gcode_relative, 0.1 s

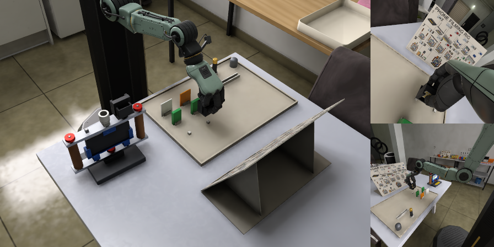R 472 389 874, -2 -2 -100, 80 60 -3, 26, tips 19 33 148, 31 77 150, 8 78 150, -13 50 68. Base. Camera 1455 265 1778, -70 3 -71, 4 100 1

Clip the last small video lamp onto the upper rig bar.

G91 G1 X5.1 Y-9.8 Z21.6 A0.0 B0.0 C0.0 S11.3
